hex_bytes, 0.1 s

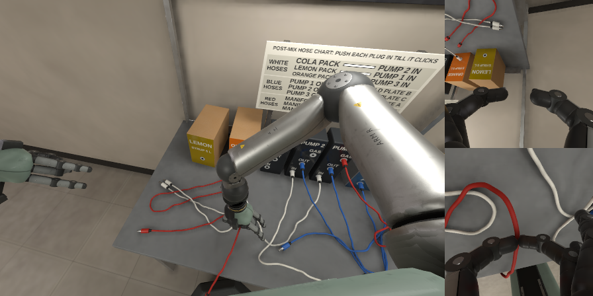R 68 674 224, 15 98 -12, 95 -17 -24, 0, tips 0 -10 130, 23 77 145, 0 6 133, -23 78 145. L -438 406 307, 32 74 59, -88 1 47, 26, tips 0 23 129, 23 -102 129, 0 -21 130, -23 -103 129. Base. Camera 737, 0 74 67, 100 0 0

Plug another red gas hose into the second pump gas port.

80684689B7C18027F6FFF800800800800800800800800800800800800800800800800800800CB5800800800800800800800800800800800800800800800
